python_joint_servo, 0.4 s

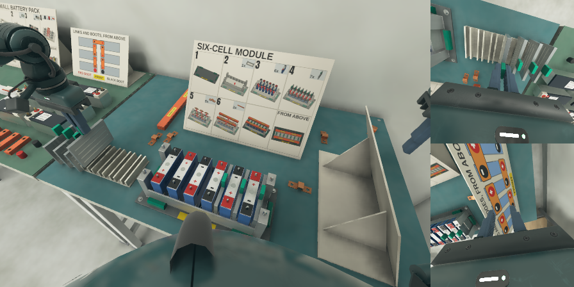R joints 97 93 -75 124 -78 108 -117, 302 -400 232, 0 0 -100, -49 -87 0, 33. L joints 113 50 -120 89 -75 78 8, 508 312 151, 1 0 -100, 43 90 0, 8. Torso joints 404. Base. Head -5 47. Camera 109 -6 492, 68 -6 -73, -8 -100 0
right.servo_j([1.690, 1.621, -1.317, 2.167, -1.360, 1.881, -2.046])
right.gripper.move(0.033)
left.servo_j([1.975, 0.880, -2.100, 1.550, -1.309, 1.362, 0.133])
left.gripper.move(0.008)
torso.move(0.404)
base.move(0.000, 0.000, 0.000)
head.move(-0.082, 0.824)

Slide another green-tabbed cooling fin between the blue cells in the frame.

left.servo_j([2.117, 0.822, -2.066, 1.656, -1.217, 1.461, 0.281])
left.gripper.move(0.000)
